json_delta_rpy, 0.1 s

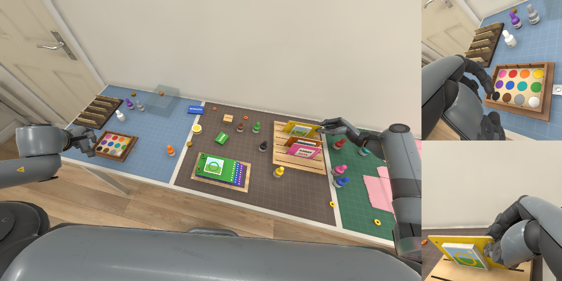R 588 -444 86, 18 82 -54, 98 -17 8, 0, tips 16 43 122, 24 56 124, 6 56 124, -13 40 63. L 403 465 132, -1 -1 -100, -85 -53 1, 15, tips 18 -24 107, 26 -68 109, 6 -44 75, -13 -40 66. Base. Head 4 56. Camera 122 5 640, 56 4 -83, 7 -100 0

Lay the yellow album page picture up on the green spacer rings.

{"right": {"position": {"x": -0.4, "y": -0.3, "z": 2.3}}}
